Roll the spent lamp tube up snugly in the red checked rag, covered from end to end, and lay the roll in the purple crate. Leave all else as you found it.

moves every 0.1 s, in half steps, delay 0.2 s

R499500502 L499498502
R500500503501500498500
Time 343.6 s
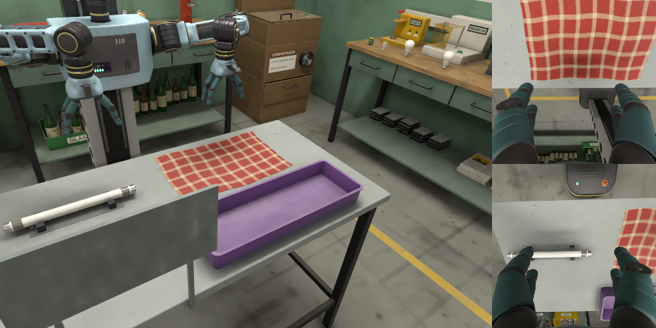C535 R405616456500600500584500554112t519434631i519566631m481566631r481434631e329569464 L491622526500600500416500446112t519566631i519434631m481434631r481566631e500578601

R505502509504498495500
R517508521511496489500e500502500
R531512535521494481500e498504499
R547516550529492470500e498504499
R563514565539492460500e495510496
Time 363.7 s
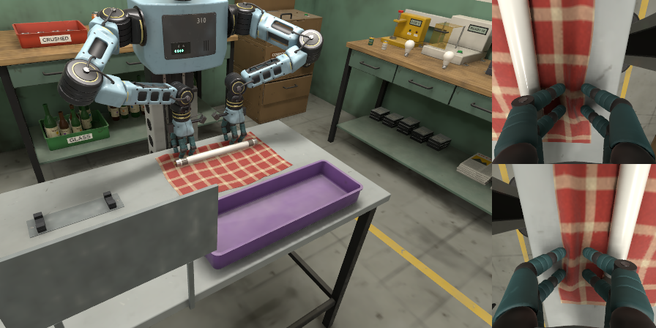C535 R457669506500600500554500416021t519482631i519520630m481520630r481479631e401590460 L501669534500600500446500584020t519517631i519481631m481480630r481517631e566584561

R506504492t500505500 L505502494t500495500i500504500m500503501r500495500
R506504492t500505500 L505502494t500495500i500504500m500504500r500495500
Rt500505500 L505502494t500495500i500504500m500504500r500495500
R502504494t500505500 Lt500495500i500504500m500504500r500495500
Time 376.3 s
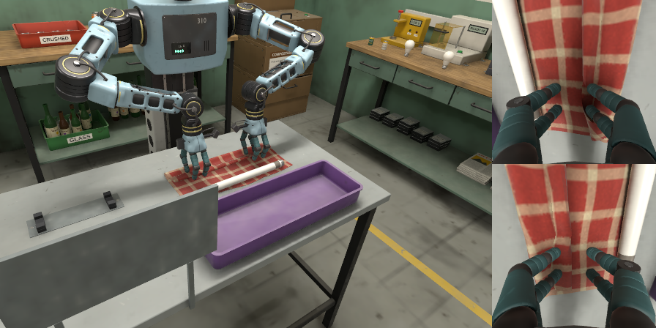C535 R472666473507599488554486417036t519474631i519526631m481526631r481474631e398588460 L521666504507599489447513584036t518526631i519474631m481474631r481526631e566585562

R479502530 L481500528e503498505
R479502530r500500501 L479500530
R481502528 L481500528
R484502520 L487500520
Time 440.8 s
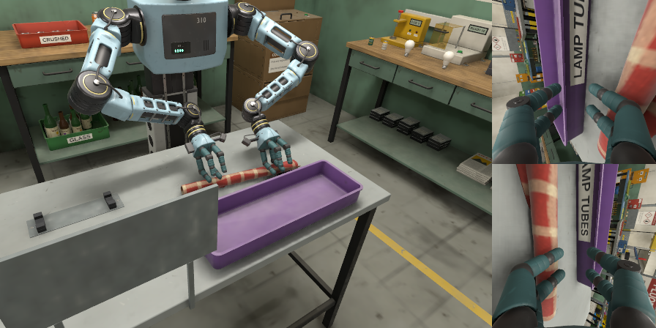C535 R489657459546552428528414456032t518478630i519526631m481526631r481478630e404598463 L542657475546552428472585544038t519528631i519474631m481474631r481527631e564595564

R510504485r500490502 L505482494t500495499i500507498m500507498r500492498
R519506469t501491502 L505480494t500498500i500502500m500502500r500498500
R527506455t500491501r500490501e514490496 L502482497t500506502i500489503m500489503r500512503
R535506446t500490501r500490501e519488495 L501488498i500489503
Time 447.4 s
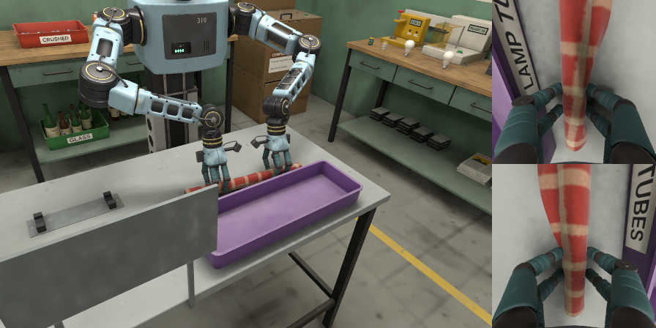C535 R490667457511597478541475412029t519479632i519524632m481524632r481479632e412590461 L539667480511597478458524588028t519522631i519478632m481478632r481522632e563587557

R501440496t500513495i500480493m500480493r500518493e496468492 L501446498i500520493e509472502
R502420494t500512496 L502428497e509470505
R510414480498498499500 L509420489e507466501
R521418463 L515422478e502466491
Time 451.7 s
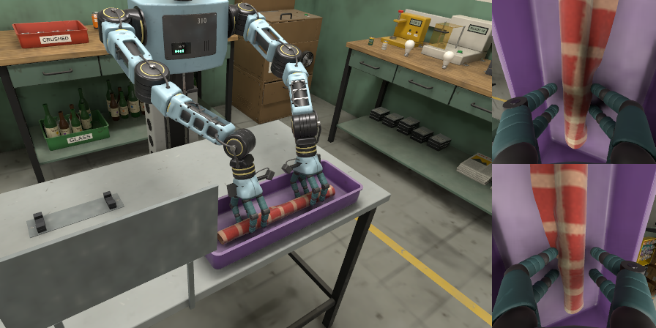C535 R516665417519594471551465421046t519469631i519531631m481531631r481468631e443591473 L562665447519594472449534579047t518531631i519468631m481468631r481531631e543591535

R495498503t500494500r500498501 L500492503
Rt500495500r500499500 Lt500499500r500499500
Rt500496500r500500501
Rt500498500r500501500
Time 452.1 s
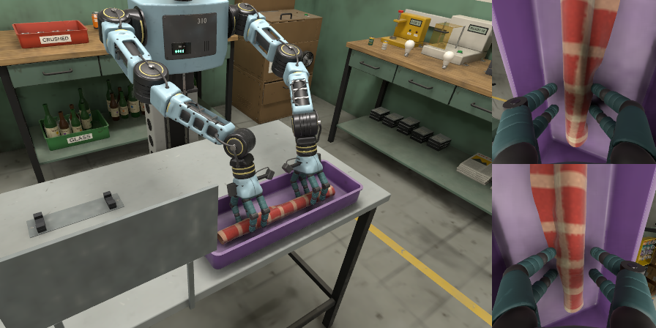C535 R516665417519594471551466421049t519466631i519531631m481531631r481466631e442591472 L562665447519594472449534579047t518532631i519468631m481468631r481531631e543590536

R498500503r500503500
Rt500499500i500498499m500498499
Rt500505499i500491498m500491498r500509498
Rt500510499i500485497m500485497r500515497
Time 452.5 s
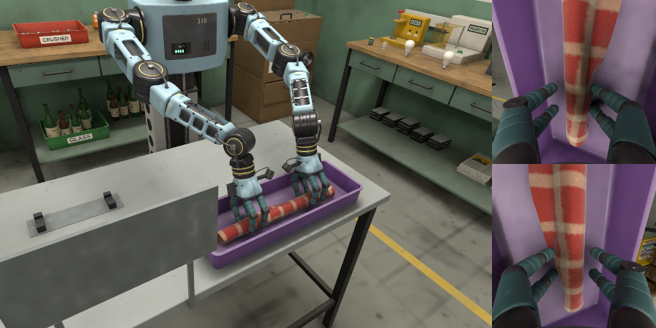C535 R516665417519594471551466421049t519466631i519531631m481531631r481468631e442591472 L562664447519594472449534579046t518531631i519468631m481468631r481531631e543590536

Rt500512498i500483496m500483496r500516496
Rt500509499i500489498m500489498r500511498
R495494503i500494500m500494500r500506500 L496496505
Rt500502501i500497501m500497501r500504500
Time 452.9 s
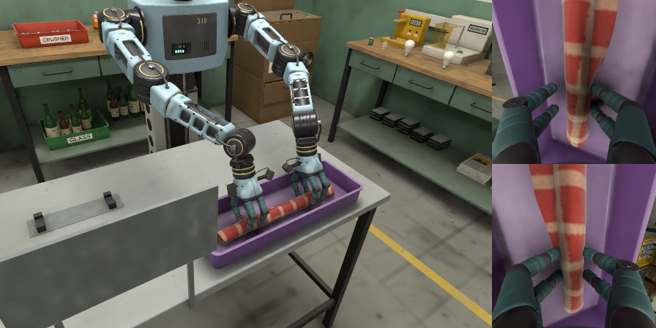C535 R516665417519594471551465421028t519475630i519519629m481520629r481477630e443591472 L562665447519594472449534579046t518531631i519468631m481468631r481531631e543590536

Rt500501501i500498501m500498501r500503500
Ri500499500
Rm500498500 L498498503
R496498505i500499500r500502500
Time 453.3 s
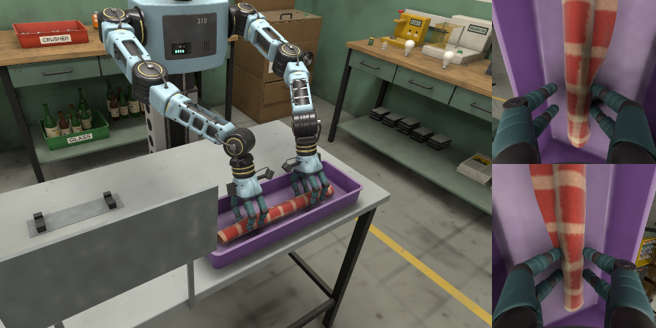C535 R516664417519594471551465421027t519476631i519520631m481520631r481477631e442591472 L562664447519594472449534579046t518531631i519468631m481468631r481531631e544590536

Rm500499500
Rt500499500i500501500m500500499r500501500
Rt500496500i500505500m500505500r500496500
Rt500492500i500511500m500510500r500492500
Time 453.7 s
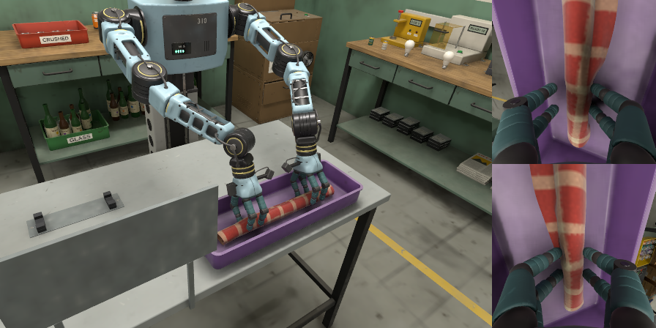C535 R516664417519594471551465421028t519476631i519520631m481520631r481477631e442591472 L562664447519594472449534579046t518531631i519468631m481468631r481531631e544590536

Rt500492500i500512500m500512500r500491500
R498496503m500509500
hold
hold
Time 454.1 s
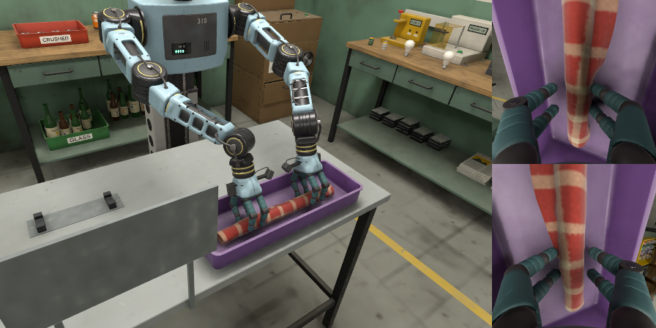C535 R515665417519594471551465421045t519469631i519530631m481530631r481470631e442591472 L562664447519594472449534579046t518531631i519468631m481468631r481531631e543590536

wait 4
R496496502
hold
hold
hold
R496478505 L498480503e504486501
R496458505 L498460503e513474506
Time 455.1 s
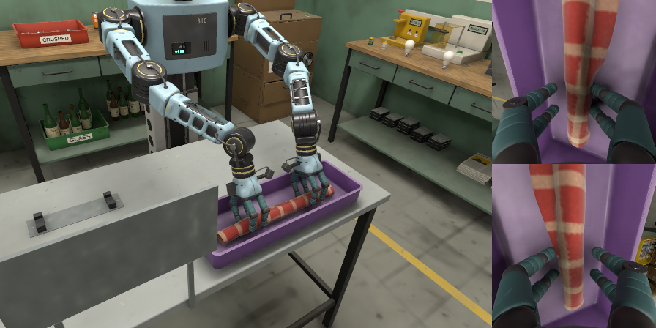C535 R515664417519594471551465421049t519467631i519533631m481533631r481468631e442591472 L562664447519594472449534579046t518531631i519468631m481468631r481531631e543590536

R496432505 L499432504
R495416506t500494500i500506500m500506500r500493500e479456475 L498414506t500506500i500495500m500495500r500506500
R492406514t500490500i500510500m500510500r500489500 L492406514t500512500i500489500m500489500r500512500
R485406526 L485406526i500489500m500489500
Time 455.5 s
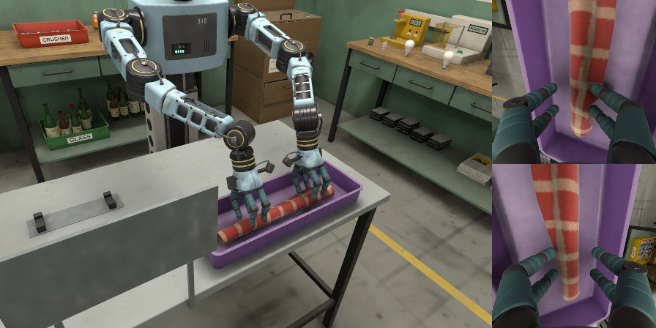C535 R515656417519594471551465421051t519466631i519534631m481533631r481467631e438587468 L561656447519594472449534579048t518532631i519468631m481468631r481531631e547585537

R467414548 L470412551
R453422573m500503500 L456420572500500500500
R444432588 L446430588
R440438593e423468475 L443438592e550464562
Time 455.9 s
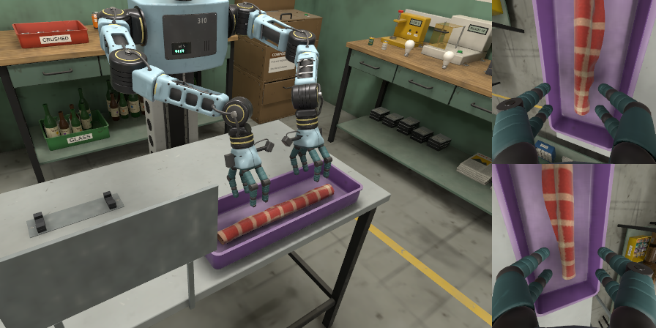C535 R513643422519594471551465421068t519458631i519542631m481542631r481458631e432581464 L559643451519594471449534579068t518542631i519458631m481458631r481542631e553579541

R447452580 L448452582
R458464563 L459464565
R473480540 L475480541
hold
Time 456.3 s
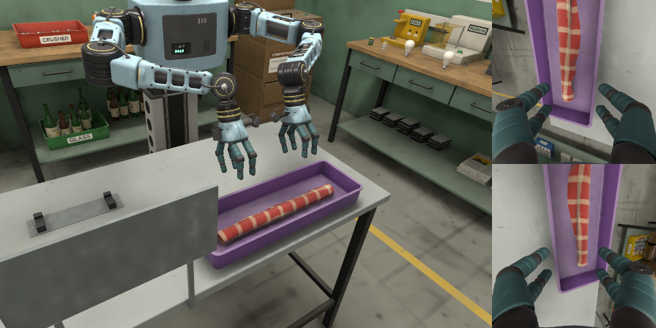C535 R504633435520593470551464422069t519457631i519542631m481542631r481457631e418576459 L550633465519594471449535579069t518543631i519457631m481457631r481542631e563573552

hold
L498498503
hold
hold
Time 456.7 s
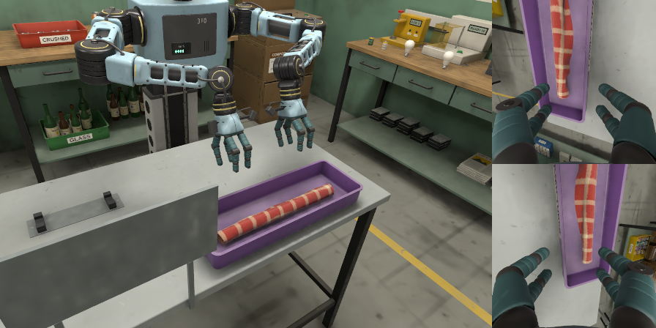C535 R502632439519594471551465421069t519457631i519542631m481542631r481457631e415574458 L548632468519594471449534579069t518543631i519457631m481457631r481542631e565572555

hold
hold
hold
hold
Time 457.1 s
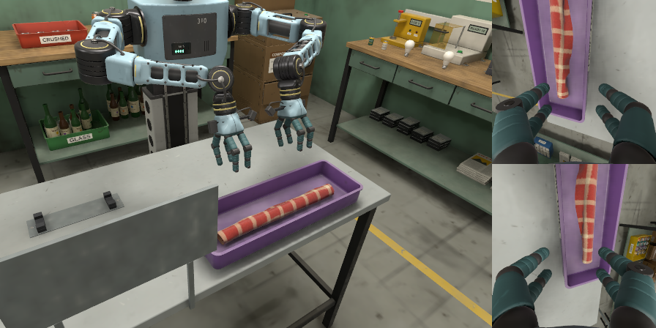C535 R502632439519594471551465421069t519457631i519542631m481542631r481457631e415574458 L548632468519594472449534579069t518543631i519457631m481457631r481542631e565572555

hold
hold
hold
hold
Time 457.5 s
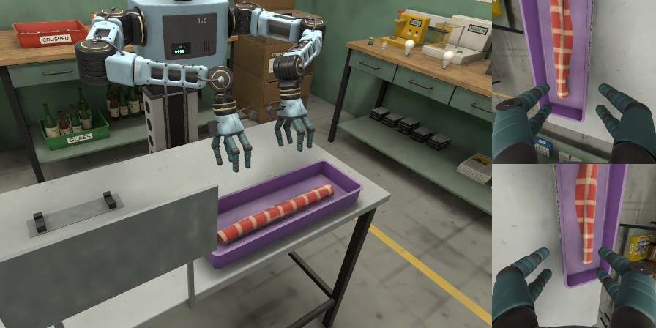C535 R502632439519594471551465421069t519457631i519542631m481542631r481457631e415574458 L548632468519594472449534579069t518543631i519457631m481457631r481542631e565572555

done
